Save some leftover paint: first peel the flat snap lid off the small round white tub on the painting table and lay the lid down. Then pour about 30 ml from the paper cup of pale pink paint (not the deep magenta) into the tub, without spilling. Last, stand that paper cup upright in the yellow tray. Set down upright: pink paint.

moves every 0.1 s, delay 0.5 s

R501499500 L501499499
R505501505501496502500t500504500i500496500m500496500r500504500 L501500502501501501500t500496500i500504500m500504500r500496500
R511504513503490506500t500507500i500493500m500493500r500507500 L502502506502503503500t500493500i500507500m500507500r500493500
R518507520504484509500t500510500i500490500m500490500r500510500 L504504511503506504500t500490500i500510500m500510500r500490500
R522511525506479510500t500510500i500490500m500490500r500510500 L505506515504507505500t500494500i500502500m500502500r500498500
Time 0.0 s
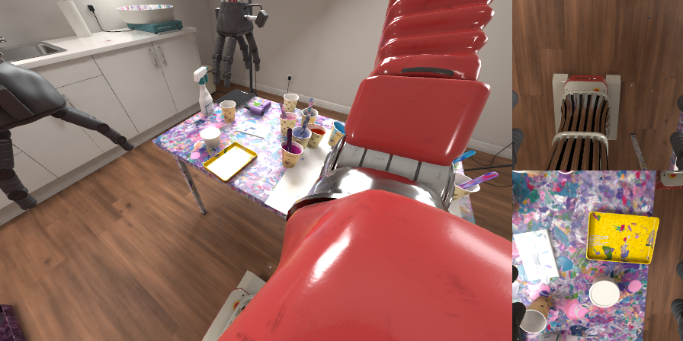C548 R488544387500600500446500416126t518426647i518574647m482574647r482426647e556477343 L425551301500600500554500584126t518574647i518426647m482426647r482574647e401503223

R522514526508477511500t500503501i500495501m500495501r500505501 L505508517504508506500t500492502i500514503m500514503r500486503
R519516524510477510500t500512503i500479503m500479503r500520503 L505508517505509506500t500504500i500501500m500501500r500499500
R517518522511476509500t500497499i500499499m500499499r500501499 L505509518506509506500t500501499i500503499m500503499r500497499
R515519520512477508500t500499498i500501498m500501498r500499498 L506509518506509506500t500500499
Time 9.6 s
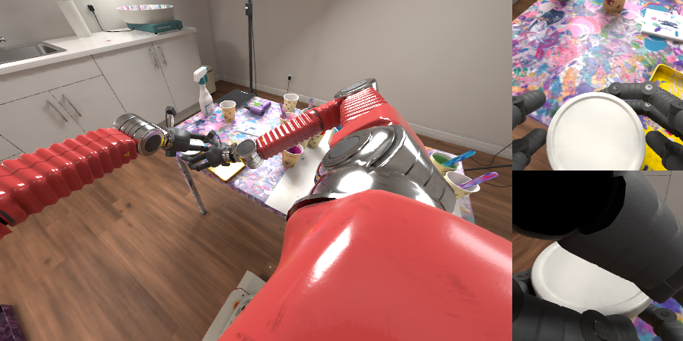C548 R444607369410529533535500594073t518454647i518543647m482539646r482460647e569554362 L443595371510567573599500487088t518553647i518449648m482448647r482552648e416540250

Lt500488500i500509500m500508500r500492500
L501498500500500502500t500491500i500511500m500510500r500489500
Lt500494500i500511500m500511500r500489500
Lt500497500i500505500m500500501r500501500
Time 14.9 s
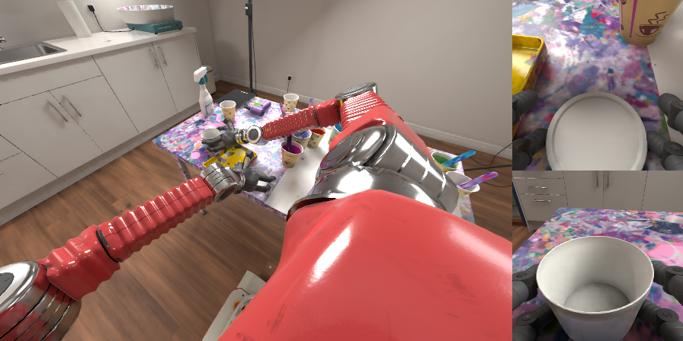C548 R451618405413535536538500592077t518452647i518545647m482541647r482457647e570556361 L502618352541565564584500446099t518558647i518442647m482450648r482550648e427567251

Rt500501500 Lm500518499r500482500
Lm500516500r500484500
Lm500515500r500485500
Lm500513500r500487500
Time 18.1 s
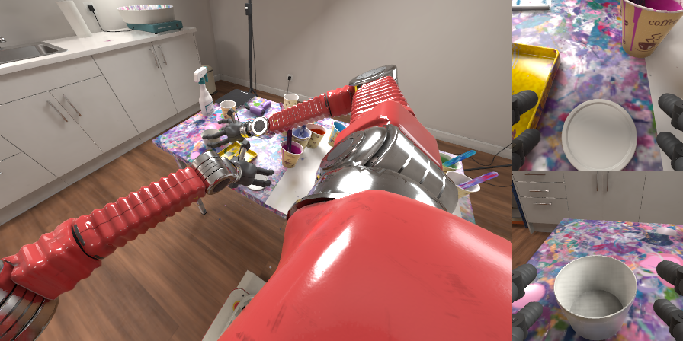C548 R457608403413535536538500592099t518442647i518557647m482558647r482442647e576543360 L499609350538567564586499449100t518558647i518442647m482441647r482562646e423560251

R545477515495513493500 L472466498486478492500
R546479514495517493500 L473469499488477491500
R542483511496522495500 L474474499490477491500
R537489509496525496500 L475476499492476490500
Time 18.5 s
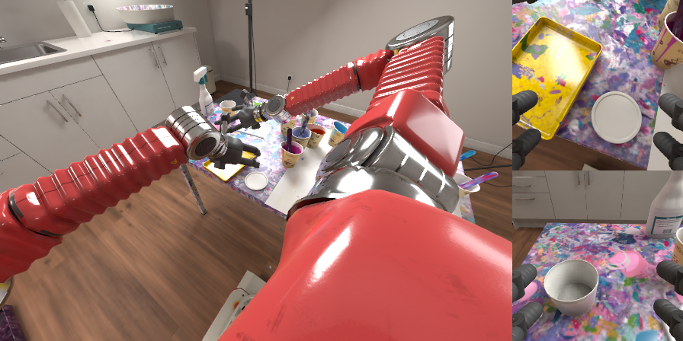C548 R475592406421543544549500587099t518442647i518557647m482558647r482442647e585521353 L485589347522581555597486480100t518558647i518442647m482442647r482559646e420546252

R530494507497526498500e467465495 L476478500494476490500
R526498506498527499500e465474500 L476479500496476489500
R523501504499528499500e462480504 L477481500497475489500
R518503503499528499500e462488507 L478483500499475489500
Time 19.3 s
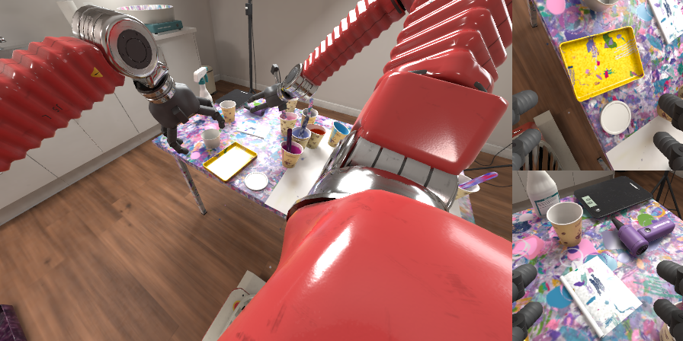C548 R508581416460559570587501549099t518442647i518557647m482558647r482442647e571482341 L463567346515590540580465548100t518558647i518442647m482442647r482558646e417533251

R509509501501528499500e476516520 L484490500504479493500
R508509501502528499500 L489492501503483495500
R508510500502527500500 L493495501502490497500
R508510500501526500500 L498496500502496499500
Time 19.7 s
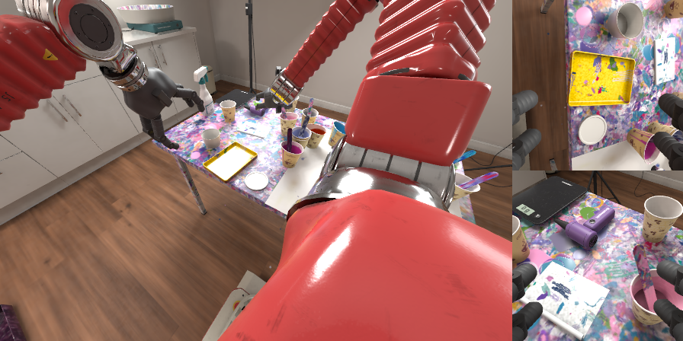C548 R518583419497559581600500504099t518442647i518557647m482558647r482442647e560481345 L453559346514588546545453576100t518558647i518442647m482442647r482558646e413531247

R506509500501522499500 L500498499
R504507500501517499500 L501499499500500500500
R504504500501511500500
R502500500500505500500
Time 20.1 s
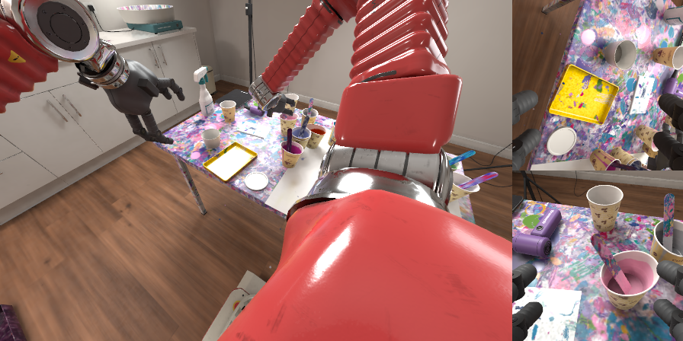C548 R523587419530558576593500463099t518442647i518557647m482558647r482442647e551488353 L445555347508584554514445583100t518558647i518442647m482442647r482558646e409531244

R501499500500501500500
hold
R501499499
R502506500t500504500i500498500m500497500r500503500 L501499499500499500500t500497500i500503500m500504500r500495500
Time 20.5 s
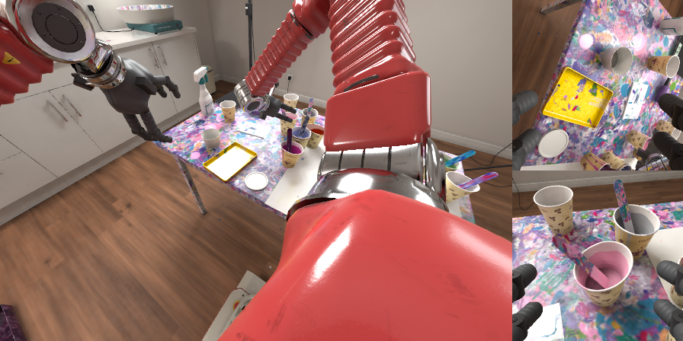C548 R526592419555556562575500434099t518442647i518557647m482558647r482442647e542495359 L444555347507583556511444582100t518558647i518442647m482442647r482558646e408531243

R504519502t500505500i500497500m500496500r500504500 L503498499500497500500t500494500i500506500m500507500r500492500
R508532506m500496500r500504500 L503499500500497500500t500491500i500510500m500510500r500489500
R513540510i500496500m500496500r500504500 L502499500t500491500i500511500m500511500r500489500
R516536513t500502500m500496500r500504500 Lt500493500i500512500m500511500r500488501
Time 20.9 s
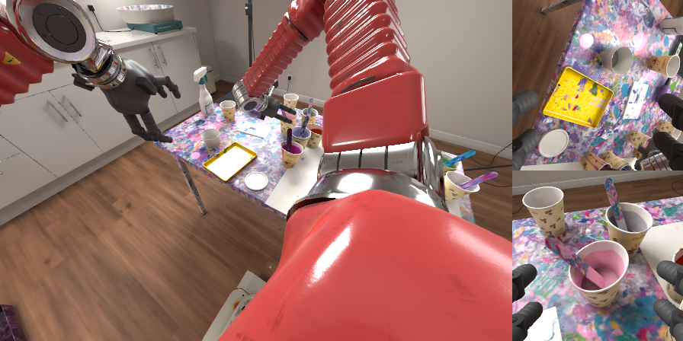C548 R527593419557556560572500431099t518442647i518557647m482558647r482442647e540496360 L444555347507583556511444582100t518558647i518442647m482442647r482558646e408531243

R517526516i500497500 Lt500495500i500511500m500512500r500488501
R515515515t500498500i500500499m500499500r500501500 Lt500495500i500512500m500512500r500488500
R514509513t500503500i500493500m500493500r500507500 Lt500494500i500512500m500512500r500488500
R510504509t500500499i500500499m500499500r500501500 Lt500492500i500512500m500512500r500488500
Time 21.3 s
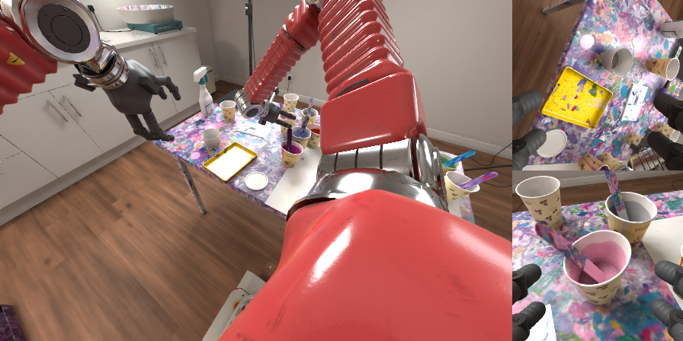C548 R529601420557556560572500431093t518446647i518555647m482555647r482445647e539502363 L445555347505583556508444582089t518552647i518448647m482448647r482551646e409531243

R505501503t500502499i500497500m500497500r500503500 Lt500491500i500506500m500506500r500495500
Ri500502500m500503500r500497500 Lt500490500i500505500m500505500r500495500
Lt500490500i500504500m500504500r500497500
Lt500498499i500504499r500496499
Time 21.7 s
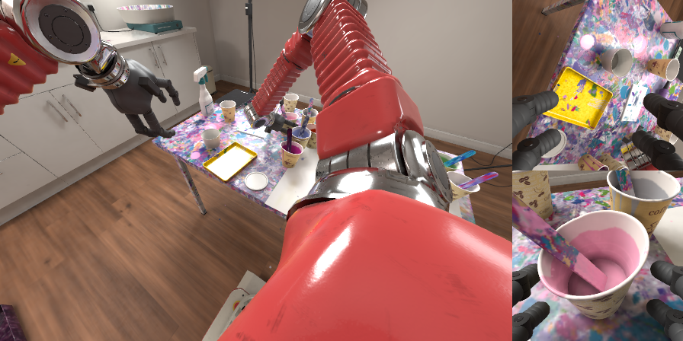C548 R535613427558556560572500431089t518447647i518552647m482551647r482449647e539511366 L445555346505583556508444582067t518544647i518461647m482462647r482538647e409531243

Lt500494498i500512497m500511497r500489497
Rt500504501i500497500m500497500r500503500 Lt500497500i500501500m500501500r500499500
Rt500508501i500493500m500493500r500507500 Lt500498500i500502500m500502500r500498500
Rt500511500i500490500m500490500r500510500 Lt500494499i500507498m500507498r500494498
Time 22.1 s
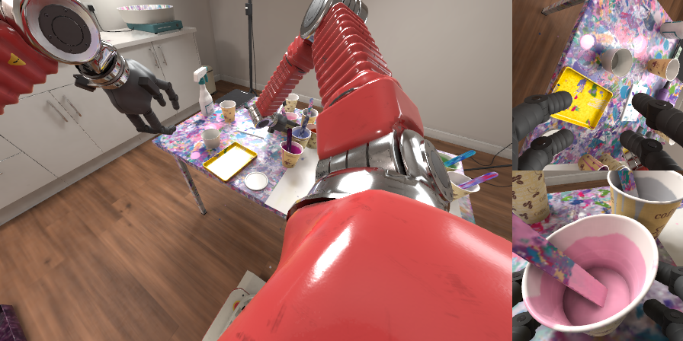C548 R538615429557556560572500431085t518449646i518550646m482548647r482451647e540513367 L445555347505583556508444582047t518534647i518471647m482472647r482528647e409531243

Rt500509500i500489500m500489500r500511500 Lt500499501i500497501m500497501r500503501
Rt500506500i500488500m500488500r500511500 Lt500499501i500496501m500496501
Rt500505500i500488500m500488500r500512500
Rt500501500i500498500m500499500r500501500
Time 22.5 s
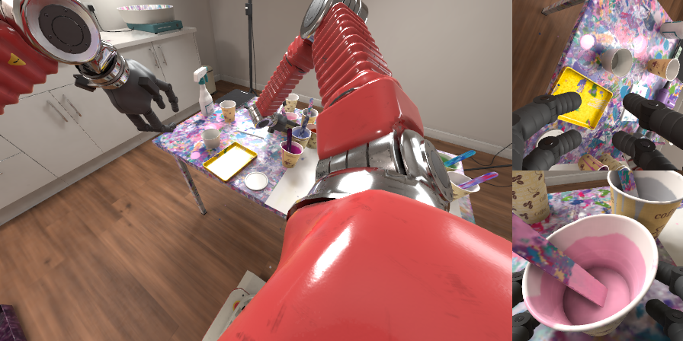C548 R538615429557556560572500431085t518450646i518550647m482550647r482450647e540513367 L445555347505583556508444582031t518527646i518479645m482479645r482520645e409531243

Rt500507499i500491499m500494499r500508499
Rt500511498i500484497m500488497r500514497
Rt500513498i500481497m500485497r500517497
R500494499t500512498m500485497r500516497
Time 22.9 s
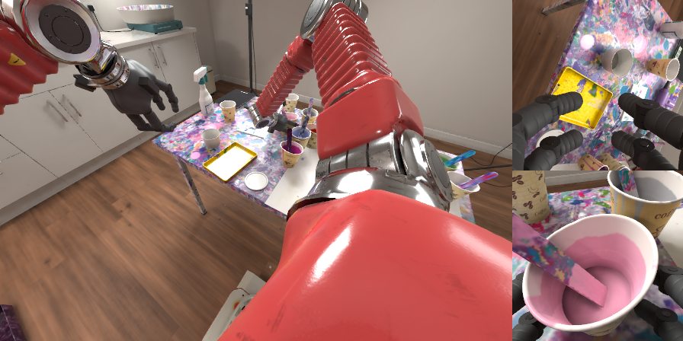C548 R538615429557556560572500431063t518460647i518540647m482538647r482461647e540513367 L445555347505583556508444582031t518525647i518478646m482478646r482522646e409531243

R500486499t500512498i500481496r500516497
R497476497500498500500t500512498i500481496m500485497r500516497
R494467493500494500500i500481496 L501498499
R491467490500489500500
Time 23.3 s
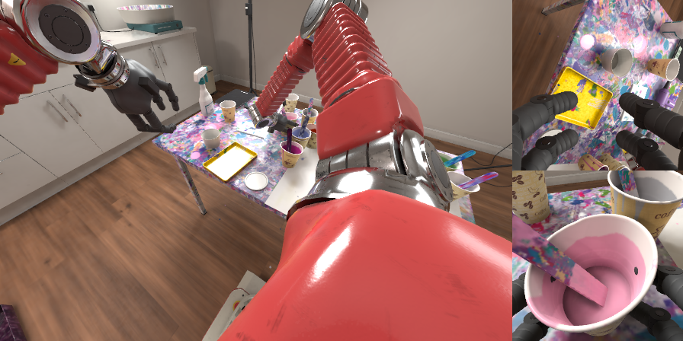C548 R538615429557556560572500431060t518463647i518538647m482533646r482465647e540513367 L445555347505583556508444582033t518525647i518475646m482475647r482525647e409531243

R489474488500485500500
R488483488500483500500t500511498i500481497m500486497r500516497
R488490489500482500500
R488492489500482500500
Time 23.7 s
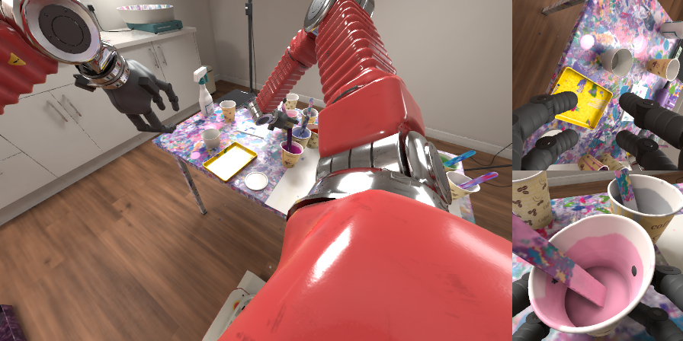C548 R537610428556556561573500432055t518465646i518536646m482531646r482467646e542509365 L445555346505583556508444582034t518525647i518475646m482475647r482525647e409531243

R488492488500482500500
R488492488500482500500
R489492489501482500500
R488492489501481500500
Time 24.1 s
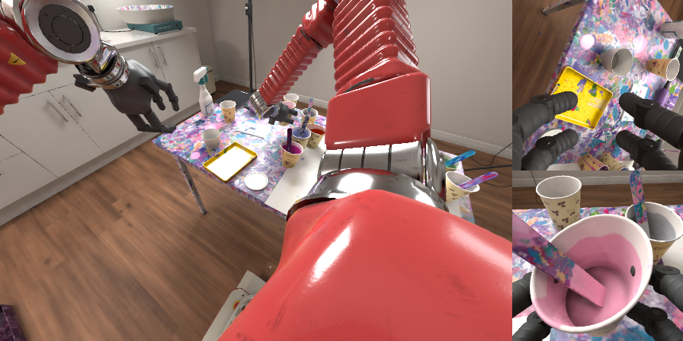C548 R532599424542556571586500449053t518466646i518535646m482531646r482467646e547497360 L445555347505583556508444582034t518525647i518475646m482475647r482525647e409531243

R488493489500482500500
R488493489500482500500
R487493489500482500500
R486493488500481500500
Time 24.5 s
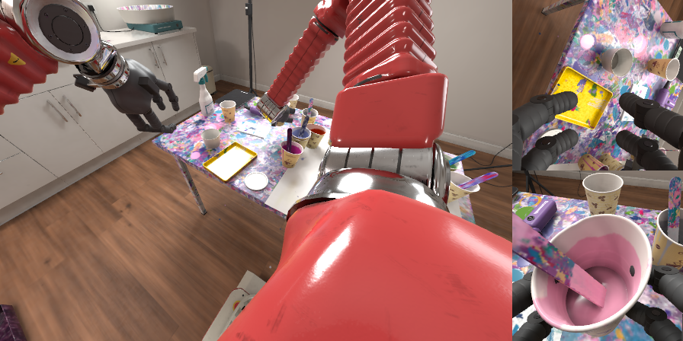C548 R526596420521556580597500475053t518466646i518535647m482530646r482468646e551491356 L445555347505583556508444582034t518525647i518475646m482475647r482525647e409531243

R485493487500481500500
R484493487500482500500
R483494487500482500500
R482494486500482500500
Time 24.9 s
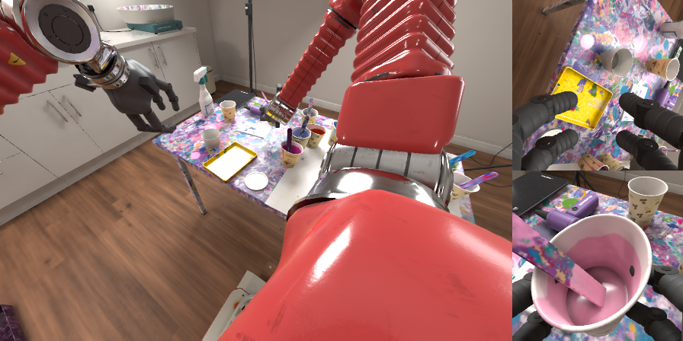C548 R520594416501556583600500499053t518466646i518535647m482530646r482468646e556487352 L445555347505583556508444582034t518525647i518475646m482475647r482525647e409531243

R481494485500481500500
R480495485500481500500
R480495485500482500500
R479495485500482500500
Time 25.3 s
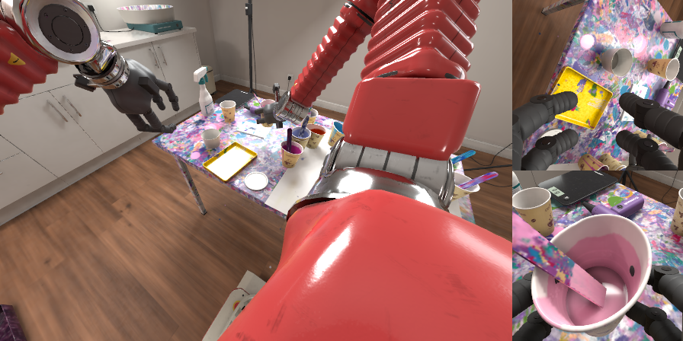C548 R512591410475556579595500530053t518466646i518535647m482530646r482468646e562485348 L445555347505583556508444582034t518525647i518475646m482475647r482525647e409531243

R478495484500482500500
R476496483499481501500
R476496484499482501500
R475496483500482500500
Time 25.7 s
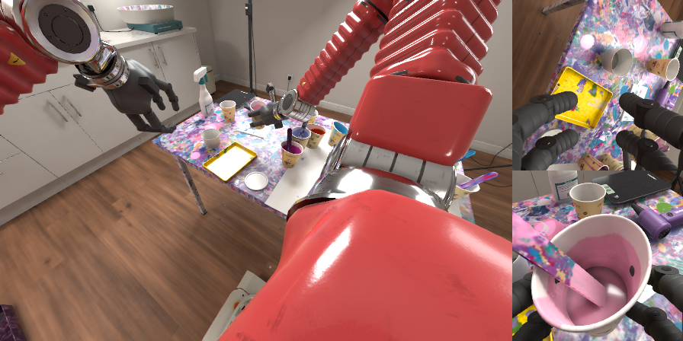C548 R502589403454556569583500556053t518466646i518535647m482530646r482468646e567485346 L445555347505583556508444582034t518525647i518475646m482475647r482525647e409531243

R474496482501481500500
R473496482500481500500
R472496482499481500500
R472497482500482500500
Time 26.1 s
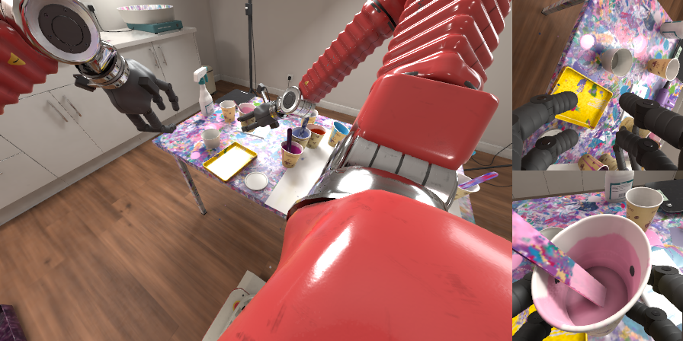C548 R492588395437556553564500576053t518466646i518535647m482530646r482468646e574488345 L445555347505583556508444582034t518525647i518475646m482475647r482525647e409531243

R471497480500482501500
R470497480500482501500
R470497480500482500500
R469498480500482500500e494539516
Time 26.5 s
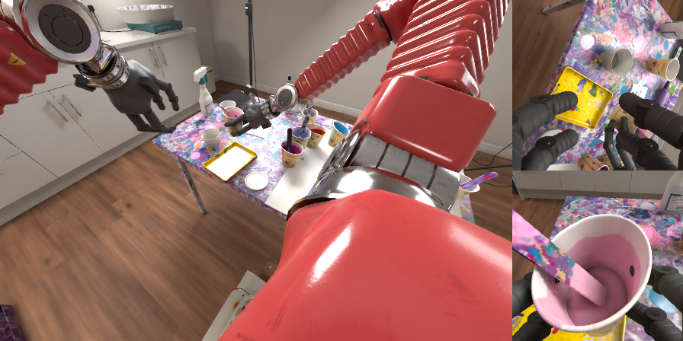C548 R482587388426556536544500590053t518466646i518535647m482530646r482468646e579496347 L445555347505583556508444582034t518525647i518475646m482475647r482525647e409531243

R470497481500482501500e490542516
R474498483499484500500
R479497485499487500500
R487498491500492500500
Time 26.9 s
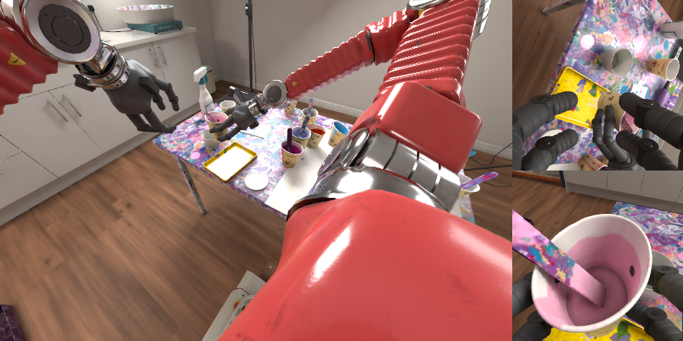C548 R467586378418556512514500599053t518466646i518535647m482530646r482468646e583510352 L445555346505583556508444582034t518525647i518475646m482475647r482525647e409531243

R494498496
hold
R501498499500500501500
R501498499
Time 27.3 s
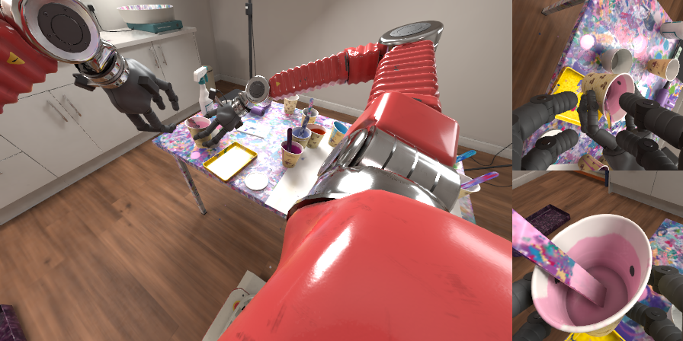C548 R454586369418556489487500599053t518466646i518535647m482530646r482468646e579528358 L445554346505583556508444582034t518525647i518475646m482475647r482525647e409531243

hold
L501502502t500496500i500503500m500503500r500496500
L502509508t500495500i500505500m500505500r500495500
L503515513t500495500m500505500r500495500
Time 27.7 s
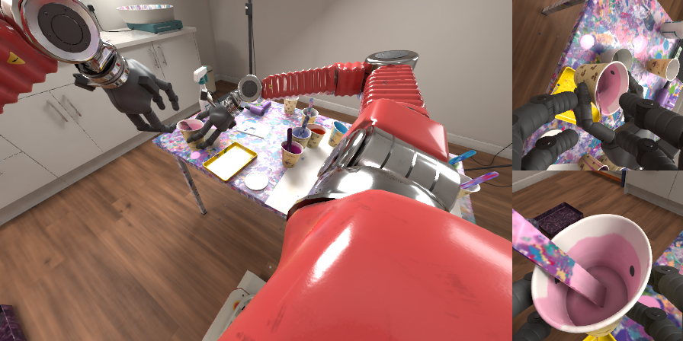C548 R450586367419557483480500598053t518466646i518535647m482530646r482468646e577537360 L445554346505583556508444582034t518525647i518475646m482475647r482525647e409531243

L503517514t500496499i500505499m500505499r500495499
L503515512t500499500i500501500m500501500r500499500
L502511510i500501500
L502507507
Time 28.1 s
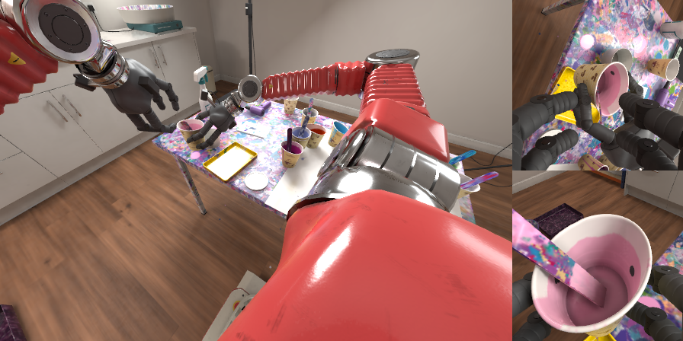C548 R450586367419556483480500598053t518466646i518535647m482530646r482468646e577536360 L445555347505583556508444582032t518524647i518476647m482476647r482524647e409531244

L501503503
hold
hold
hold
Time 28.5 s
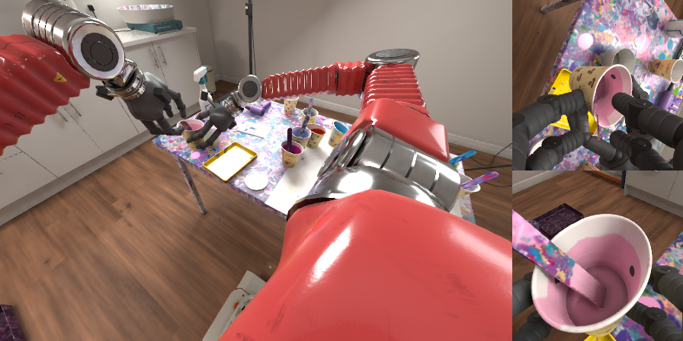C548 R450586367419556483480500598053t518466646i518535647m482530646r482468646e577536360 L446562353505583556508444583022t518519646i518481646m482481646r482519646e413534247

Lt500497500i500502500m500503500r500497500
Lt500495500i500504500m500505500r500495500
Lt500495500i500504500r500495500
Lt500495500i500504500m500505500r500495500
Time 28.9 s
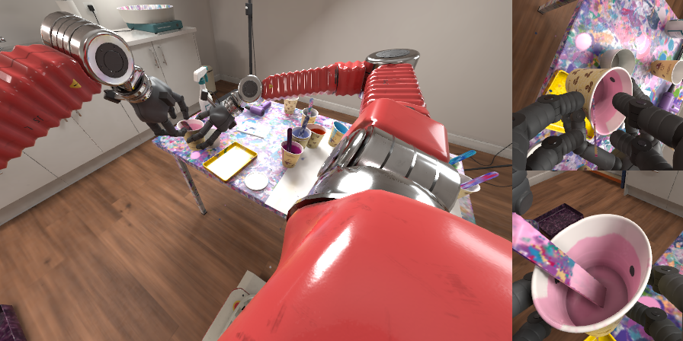C548 R450586367419556483480500598053t518466646i518535647m482530646r482468646e577536360 L446564355505583556508444582022t518519647i518481646m482481647r482519647e414535248

Lt500495500i500504500m500505500r500495500
Lt500495500i500504500m500505500r500494500
Lt500495500i500504500m500505500r500494500
Lt500495500i500504500m500505500r500494500
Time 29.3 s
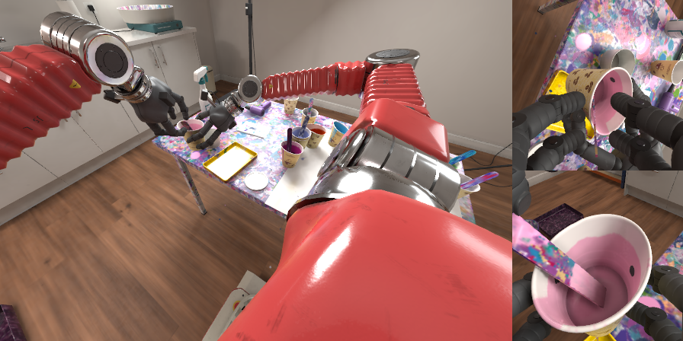C548 R450586367419556483480500598053t518466646i518535647m482530646r482468646e577536360 L446564355505583556508444582018t518517647i518483646m482483647r482517647e414535248

Lt500495500i500505500m500505500r500495500
Li500505500m500505500
L501498499i500505500m500500499r500499499
R500499500 L501495500t500497499i500503499m500504498r500495498
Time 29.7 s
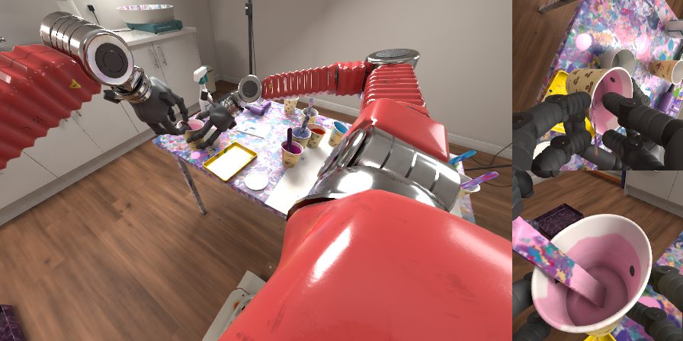C548 R450586367419556483480500598053t518466646i518535647m482530646r482468646e577536360 L446564355505583556508444582007t518511647i518487646m482488647r482511647e414535248

R501501500 L501489500t500496498i500505498m500507497r500492497
R501504499 L501482499i500504497
R501506499 L500475499r500493497
R501507499 L500470500
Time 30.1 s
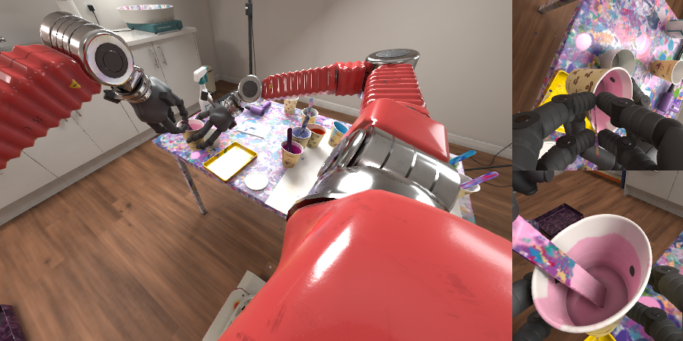C548 R450586367419556483480500598053t518466646i518535647m482530646r482468646e577536360 L446564355505583556508444582000t518505647i518491647m482492647r482507648e414535248

R501508500 L501467500
R501508500 L502469499
R502507499501500498500 L501474499
R507503496504500495500 L500486500
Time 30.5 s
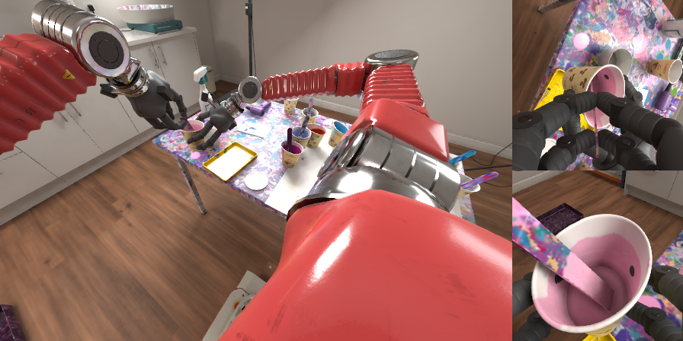C548 R450587367419556483480500598053t518466646i518535647m482530646r482468646e577537360 L446560355505583556508444582000t518505647i518492647m482492647r482506647e414533248

R511500495507499491500
R514500497509498488500
R515500503510498486500
R515501510510498485500
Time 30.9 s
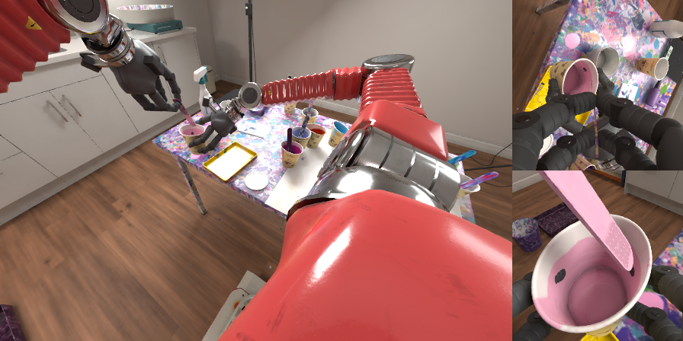C548 R450591367419556483480500598053t518466646i518535647m482530646r482468646e577539360 L447548355505583556508444582000t518504647i518492646m482492647r482506647e417525249

R514501519510499485500
R512501529510499486500 Lt500498498i500504498
R510501537510498487500
R507501543510498488500
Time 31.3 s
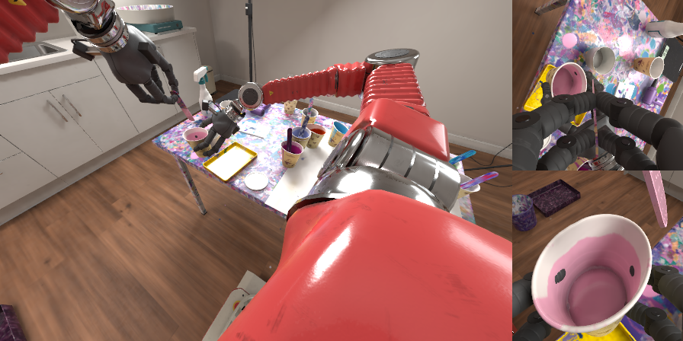C548 R455593366427567488478494597053t518466646i518535647m482530646r482468646e577536360 L446544355505583556508444582000t518504647i518492646m482492647r482506647e418523250

R505501545508499489500
R503501546507499490500 Li500503499
R502501546507499491500
R502501544507499492500
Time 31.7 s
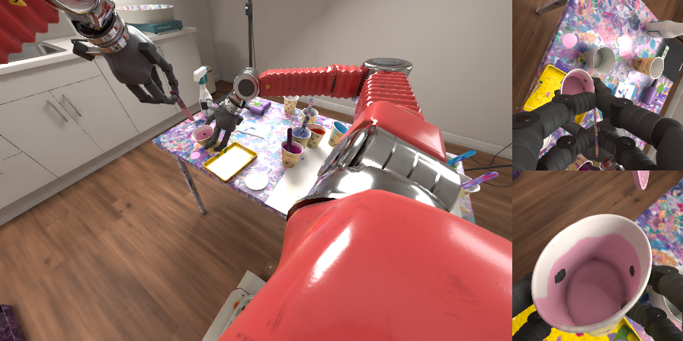C548 R461595374443582498473484595053t518466646i518535647m482530646r482468646e575542361 L446544355505583556508444582000t518505646i518492646m482492647r482506647e417524250

R502501539507499493500
R502500531505499494500
R501499520503499496500
R500499509
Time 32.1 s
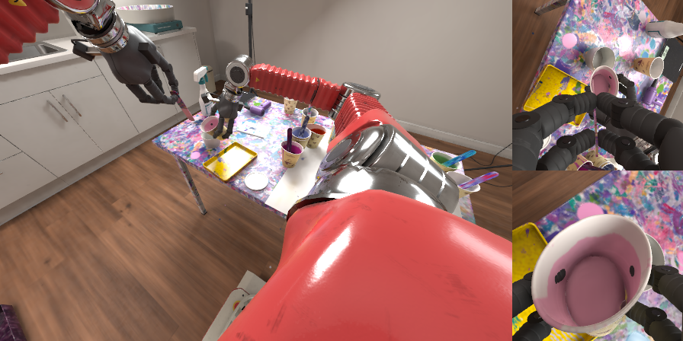C548 R464596394457590508468477592053t518466646i518535647m482530646r482468646e565556363 L446544355505583556508444582000t518505646i518492646m482492647r482506647e417523249

hold
hold
R501498499501501500500
hold
